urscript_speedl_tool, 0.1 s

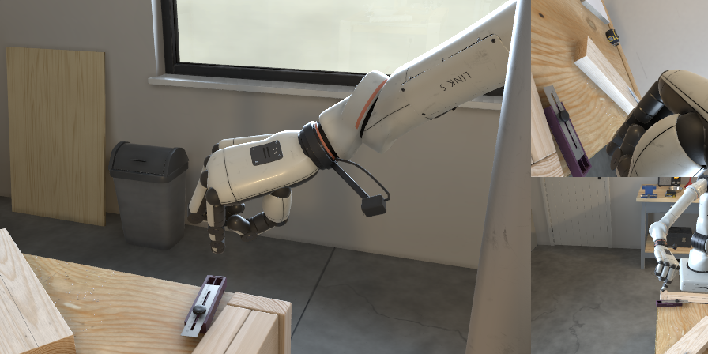R -65 383 738, -34 87 36, -93 -24 -28, 0, tips 30 63 114, 24 68 177, 9 62 105, -14 57 94, -31 55 85. Camera 475, 0 36 93, 100 0 0

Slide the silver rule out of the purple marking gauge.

speedl(in_tool([0.022, 0.000, 0.063, 0.00, 0.00, 0.00]), a=5)
rq_move(255)
set_thumb([0.000, 0.000, 0.000])
set_index([0.000, 0.000, 0.000])
set_middle([0.000, 0.000, 0.000])
set_ring([0.000, 0.000, 0.000])
set_little([0.000, 0.000, 0.000])
